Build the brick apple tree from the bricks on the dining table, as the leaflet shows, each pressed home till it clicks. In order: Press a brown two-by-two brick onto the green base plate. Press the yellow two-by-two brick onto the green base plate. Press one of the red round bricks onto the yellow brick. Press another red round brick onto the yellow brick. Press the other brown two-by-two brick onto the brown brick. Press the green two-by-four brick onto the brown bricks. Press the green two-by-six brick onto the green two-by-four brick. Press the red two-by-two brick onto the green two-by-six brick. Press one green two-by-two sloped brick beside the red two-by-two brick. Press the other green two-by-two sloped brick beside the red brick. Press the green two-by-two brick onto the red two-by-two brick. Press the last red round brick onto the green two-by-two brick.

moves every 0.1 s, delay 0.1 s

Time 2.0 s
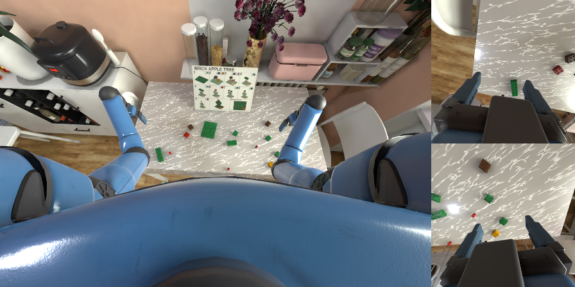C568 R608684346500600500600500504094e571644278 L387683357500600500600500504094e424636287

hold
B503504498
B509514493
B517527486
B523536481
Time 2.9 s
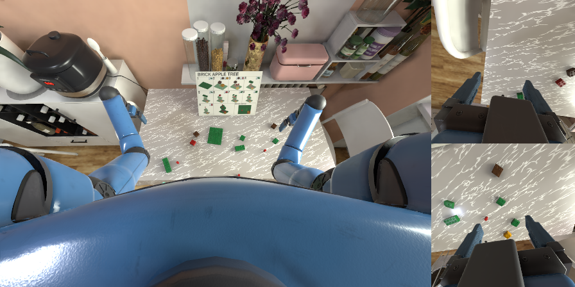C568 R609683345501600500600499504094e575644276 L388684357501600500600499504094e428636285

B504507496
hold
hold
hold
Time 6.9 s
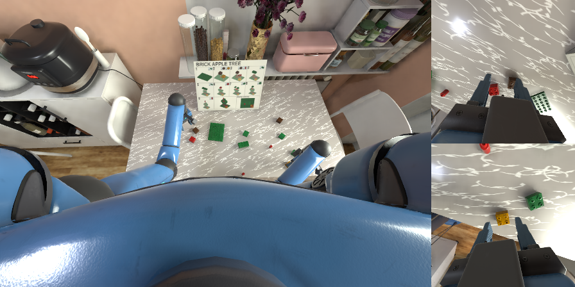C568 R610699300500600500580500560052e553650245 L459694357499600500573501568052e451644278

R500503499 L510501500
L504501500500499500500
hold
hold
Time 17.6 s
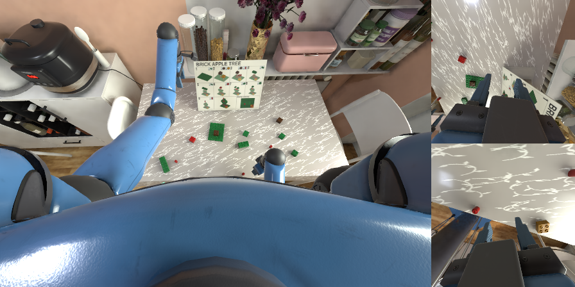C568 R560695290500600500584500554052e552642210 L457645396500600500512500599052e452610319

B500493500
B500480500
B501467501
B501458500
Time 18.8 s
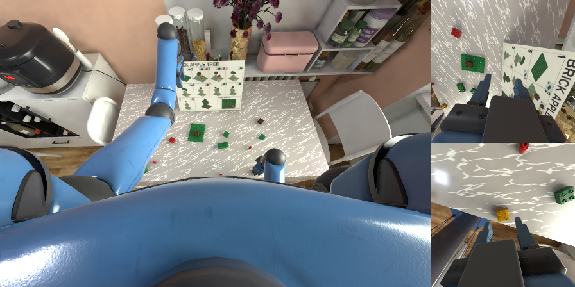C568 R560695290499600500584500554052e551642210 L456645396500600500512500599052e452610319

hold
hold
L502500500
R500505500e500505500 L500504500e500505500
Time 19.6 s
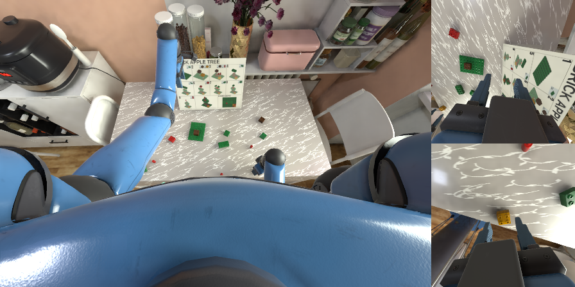C568 R560695290500600500584500554052e552641210 L457645396500600500512500599052e453610319

hold
hold
hold
R499500500
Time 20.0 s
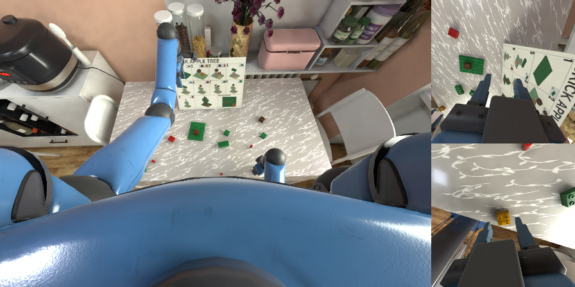C568 R560695290500600500584500554052e551642211 L457645396500600501512500599052e452610320

R500504501
R500513502
R500519502
R501517501
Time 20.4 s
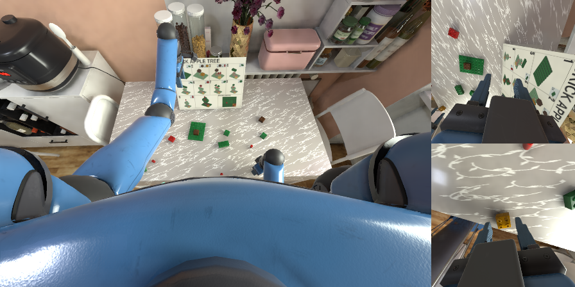C568 R560699290500600500584500554052e552642211 L457645396500600500512500599052e452610319

R501511500
R500505500
hold
hold
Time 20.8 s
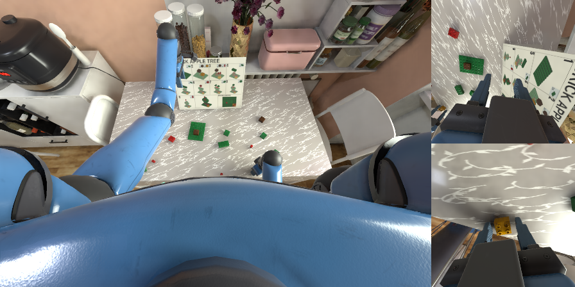C568 R561703291500600500584500554052e551642211 L457645396500600500512500599052e452610319

R500500499500500500460
R500500499500500500460
R500500500500500500460
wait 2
R500500500500500500460
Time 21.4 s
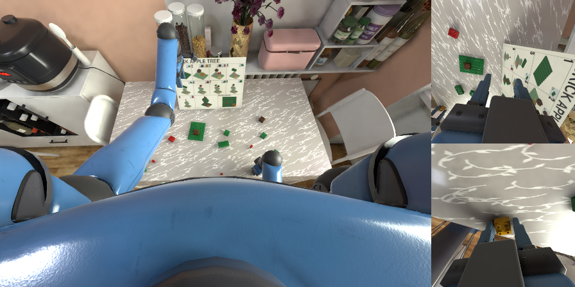C568 R560703290500600500584500554035e551642211 L457645396500600500512500599052e452610319

R500500500500500500490
R500500500500500500490
R500496500500500500490
R500489500
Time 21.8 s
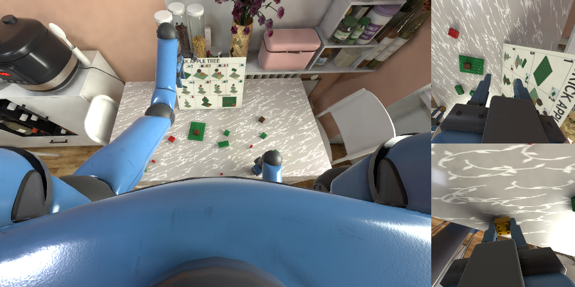C568 R560703290500600500584500554030e551642211 L457645396500600500512500599052e452610319

R499482501
R496477503500501500500
R490479508500503500500
R481487517500505500500
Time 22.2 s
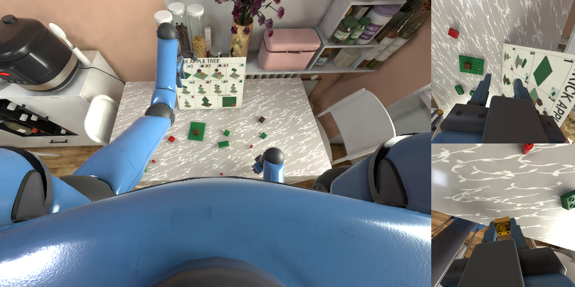C568 R559694292500600500585500553030e552643212 L457645396500600500512500599052e452610320

R473495526500506500500
R467499532500508501500
R463500534500509501500
R461500535500509501500
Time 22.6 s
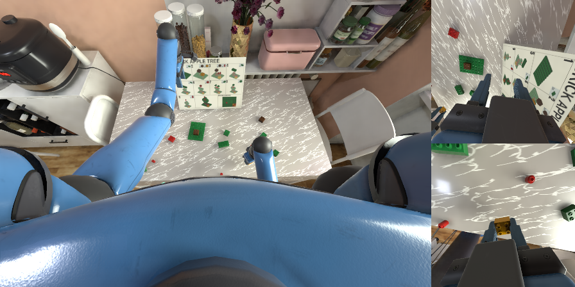C568 R546692303500600500590500543030e559647223 L457645396500600500512500599052e452610319

R462499535500510501500
R462499535500510501500
R462500535500509501500
R462500535500509501500
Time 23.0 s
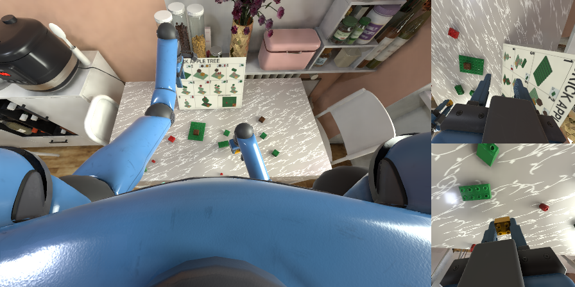C568 R529692319500600500595500530030e557650243 L457645396500600500512500599052e452610319

R463499536500509501500
R463499536500509500500
R462499535500509500500
R462499534501509501500
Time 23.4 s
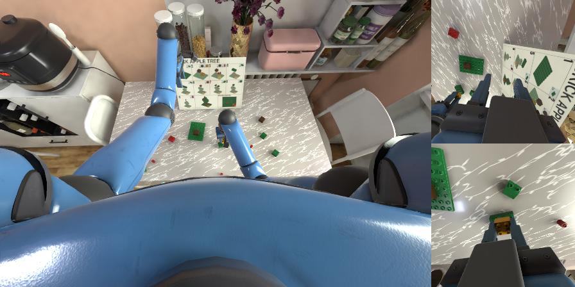C568 R513692335500600499599500516030e549649262 L457645396500600500512500599052e452610319

R463499534501509501500
R463499535501510501500
R463499535500509500500
R464499534500509500500
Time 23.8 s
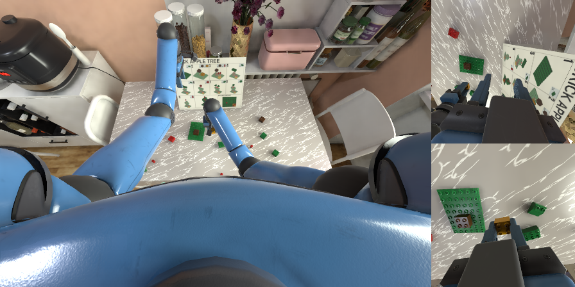C568 R496692350500600500600500501030e538643280 L457645396500600500512500599052e452610319

R467501531501508501500
R474504525501506501500
R482508517501505501500
R491512509
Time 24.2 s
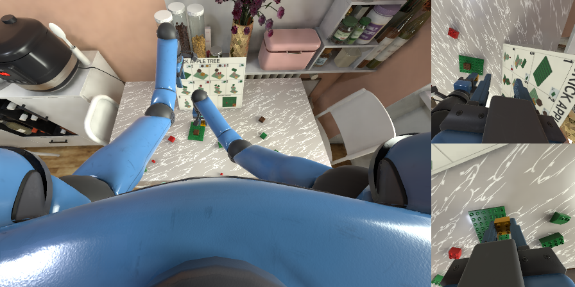C568 R483693362500600500600500490030e527632294 L457645396500600500512500599052e453610319

R497513503
R500510501500500500500
R501506500
R501503500
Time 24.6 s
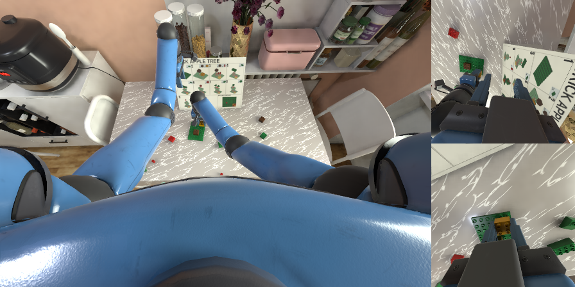C568 R481698364500600500599500489030e524629297 L457645396500600500512500599052e452610319

hold
hold
hold
R500500499
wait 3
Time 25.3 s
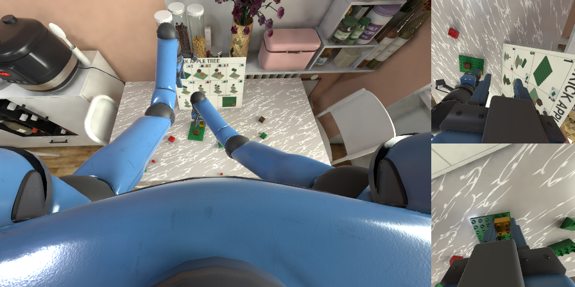C568 R481699364500600500599500489030e524629297 L457645396500600500512500599052e452610319

hold
hold
R499499500
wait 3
R502501500
R503501501500501500500
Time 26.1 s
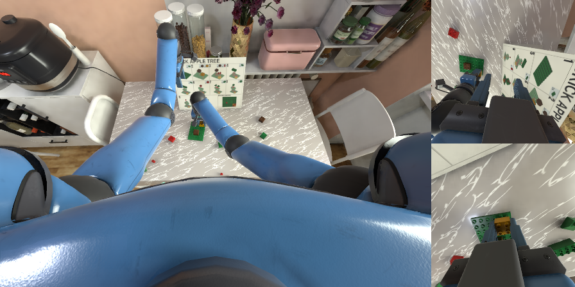C568 R481699364500600500599500489030e524629298 L457645396500600500512500599052e452610319

R502501501
hold
R501501500
R501502501
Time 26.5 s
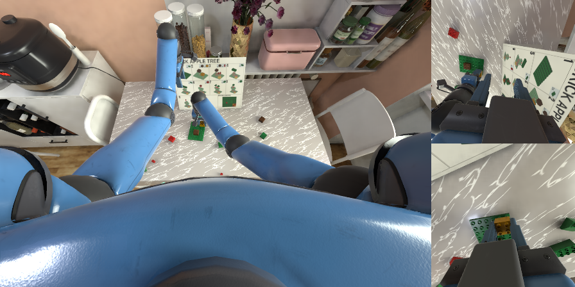C568 R481699364500600500599500488030e524629298 L457645396500600500512500599052e452610319

R501502501
R500502501
R500505501
R500508500
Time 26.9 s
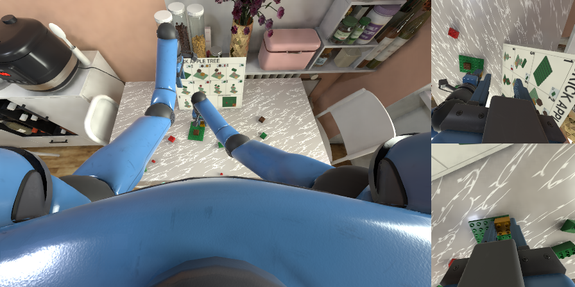C568 R482701365500600500599500488030e524628298 L457645396500600500512500599052e452610319

R500510499
R500509499
hold
hold
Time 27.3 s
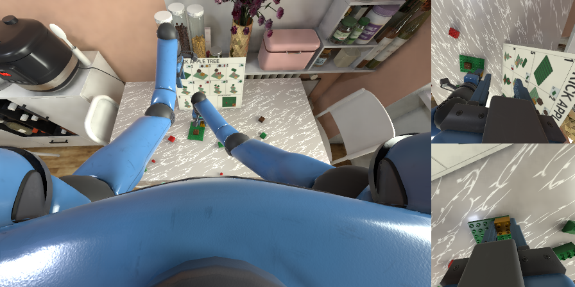C568 R481702366500600500599500488030e523627300 L456645396500600501512499599052e452610320

R501504499
R501499499500500500513
hold
R500498500
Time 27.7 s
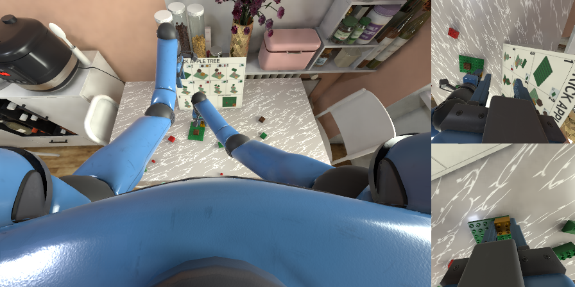C568 R482701365500600500599500488030e524628298 L457645396500600500512500599052e453610319

hold
hold
hold
R500499500
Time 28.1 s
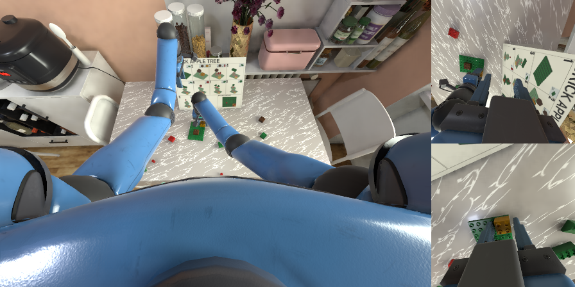C568 R482701365500600500599500488043e524628299 L457645396500600501512500599052e452610320

R500492500
R501483499 L499501499500500500484
R505479497 L497505494500501500500
R512480493500500500492 L495511488500503500500
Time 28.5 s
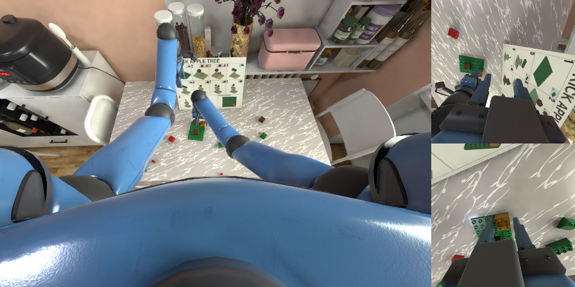C568 R482696365500600500599500488043e525629297 L456646395500600500512500599051e452610319

R524487487 L491520481500505500500
R535495482 L488528475500506500500
R543500478 L486533469500507500500
R547501476 L484533466500509500500
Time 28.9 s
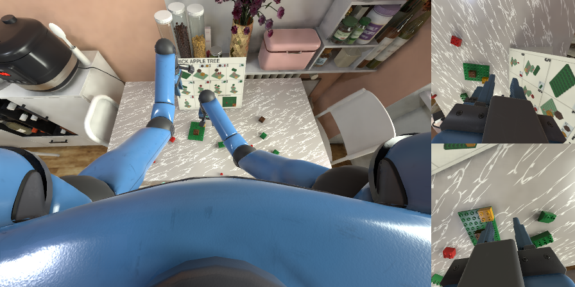C568 R494691359499600501599501488043e532636290 L452656386500600501520499598036e450620312

R548501475499501499500 L483532464500509500500
R548500475 L482530462500509500500
R548501475 L481527461499510500500
R548501475 L480524460499510500500
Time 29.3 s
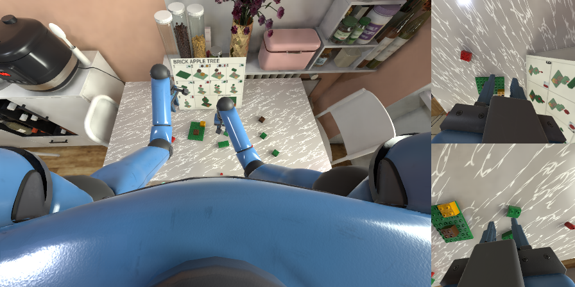C568 R515691348499600500599501487035e544645277 L444670370500600501534499594036e447634296

R548501475 L480522459500510501500
R548501475 L480520457500511501500
R548501475 L479516456499511500500
R547501476500501499500 L479514456499511500500
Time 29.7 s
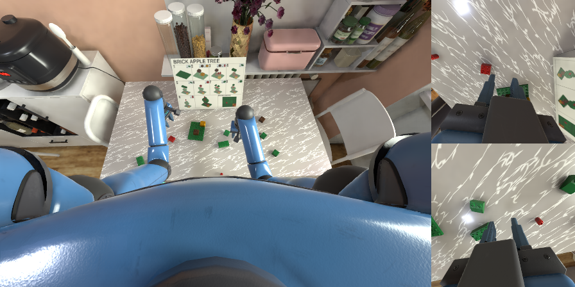C568 R536691337499600500599501487035e552649262 L435679351500600501549499587036e444644277

R543501478 L479512456500511500500
R536501481 L478510455500511500500
R526504487 L478507454499512501500
R517506492 L478506454499512501500
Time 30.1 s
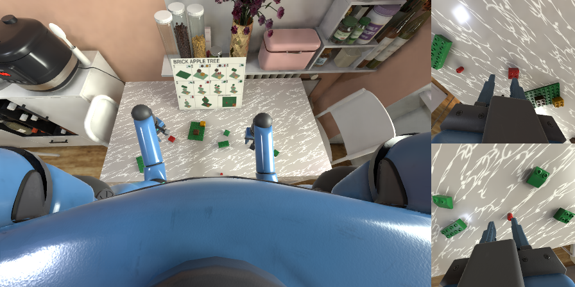C568 R553692328499600500599501486035e556650251 L425684331500600501563499577036e444649259

R509505496 L478507456499511500500
R504503498500500500500 L478510457499511500500
L481513463500509501500
L486515470500507501500
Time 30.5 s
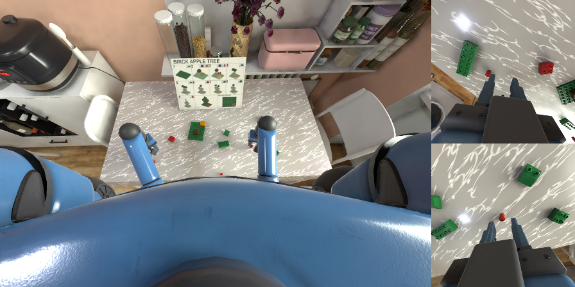C568 R557694327499600500599501487035e556650248 L416688312501600501576499565036e448650244

L490513480499505501500
L494511489499503500500
L497507494
L499503498
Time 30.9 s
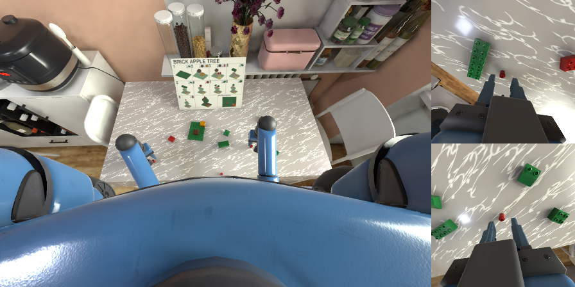C568 R557694327500600500599500486035e556650248 L412693304501600500580499560036e452650237

L500501500500500501500
hold
hold
hold
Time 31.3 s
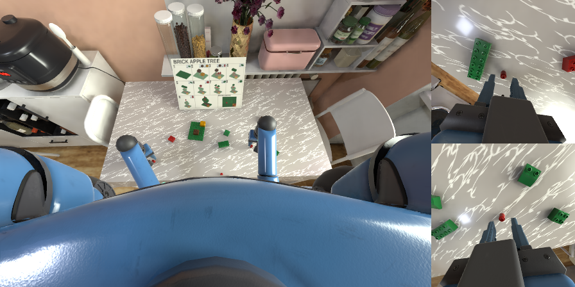C568 R557694327500600500599500486035e556650248 L412694304500600500580500560036e453650236

R500497500 L500497500
R500491500e500491500 L500491500e500491500
R500483500e500482500 L499483500e500482500
R500479500e500478500 L499479500e500478500
R500481499e500480500 L500481499e500480500
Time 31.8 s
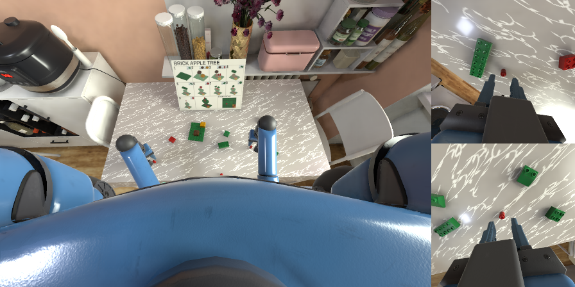C568 R557693327500600500599500486035e556650248 L412693304500600500580500560036e453650236

R500487500e500486500 L501487500e500486499
R500495500 L500495500
L500499500
hold
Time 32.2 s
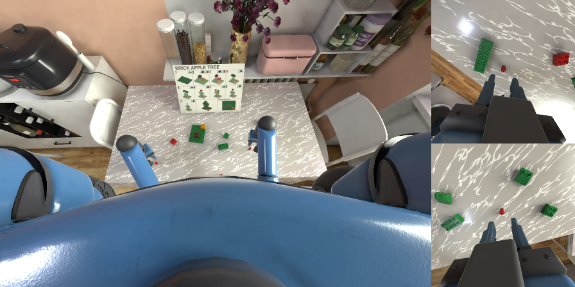C568 R557694327500600500599500486035e556650248 L412694304500600500580500560036e453650236

hold
R500506500 L500506500
R499513501 L500513500
R499518501 L500519500
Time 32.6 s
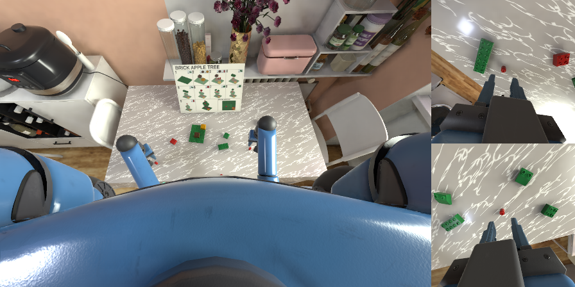C568 R557694327500600500599500486035e556650248 L412695304500600500580500560036e453650236

R499518501 L500521501
R499515500 L500516501
R499511500 L501510500
R500507500 L501506499
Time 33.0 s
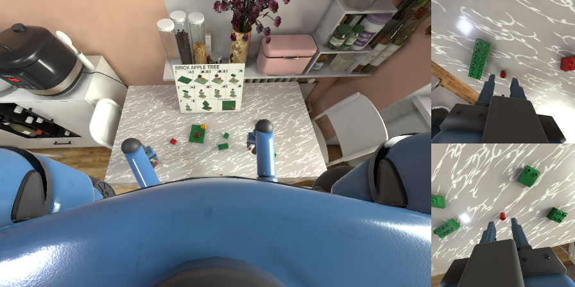C568 R556702327500600500599500486035e556650247 L412703304500600500580500560036e453650236

R500504500 L500502499
R500502500
hold
hold
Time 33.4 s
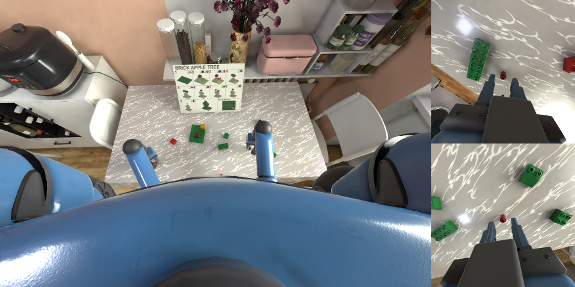C568 R556704327500600500599500486035e556650247 L412705304500600500580500560036e453650235

R499510500
R499519499
R500518499
R500513500
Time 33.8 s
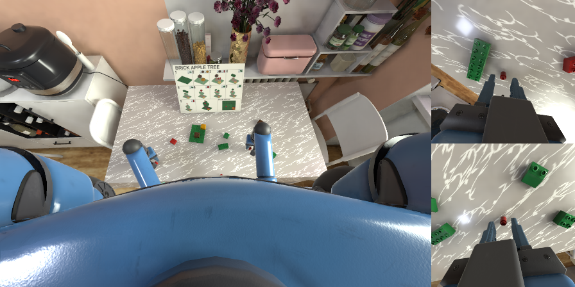C568 R556709327500600500599500486035e556650247 L412705304500600500580500560036e453650235

R500507500
hold
hold
R500499500500500500464 L500500500
hold
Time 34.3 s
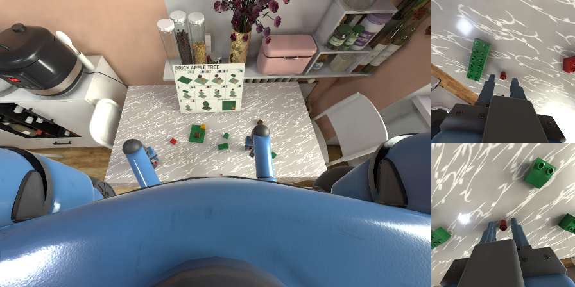C568 R556713327500600500599500486035e556650247 L412705304500600500580500560036e453650235

hold
hold
R500500500
hold
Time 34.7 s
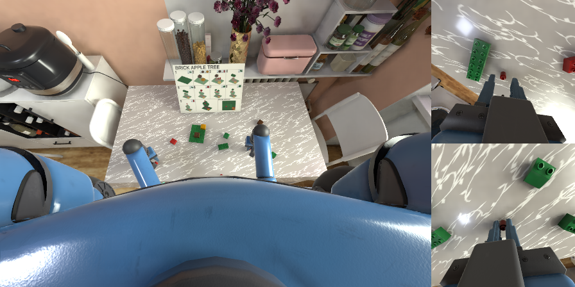C568 R556712327500600500599500486015e556650247 L412705304500600500580500560036e453650235

R500498500
R500491500
R499483500
R496478502
